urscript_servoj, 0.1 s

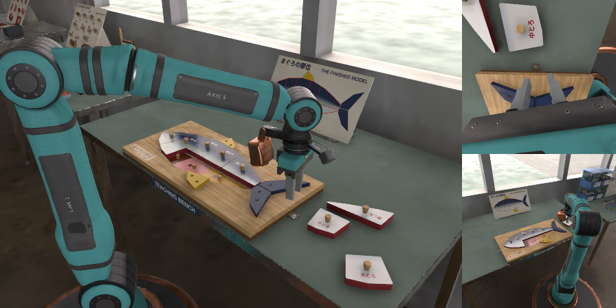R joints 50 -8 115 1 73 -141, 387 -379 89, 0 1 -100, -100 -2 0, 32. Base. Camera -371 -709 663, 72 49 -49, 55 -83 -3
servoj([0.8660, -0.1395, 2.0147, 0.0120, 1.2702, -2.4572])
rq_move(181)
set_base([0.000, 0.000, 0.0000])

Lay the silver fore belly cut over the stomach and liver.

servoj([1.0008, -0.0686, 1.9477, 0.0044, 1.2624, -2.5800])
